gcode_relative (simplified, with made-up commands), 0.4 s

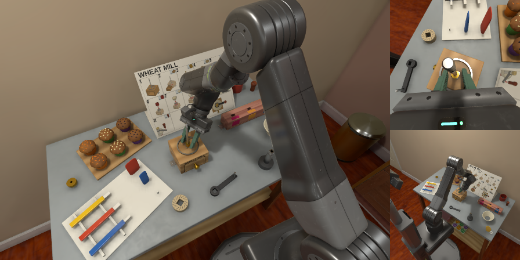R 551 143 105, -27 47 -84, 87 50 0, 33. Base. Camera 116 281 764, 58 -22 -79, -38 -93 -1

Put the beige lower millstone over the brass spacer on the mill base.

G91 G1 X5.2 Y-10.9 Z22.9 A0.0 B0.0 C0.8 S33.1
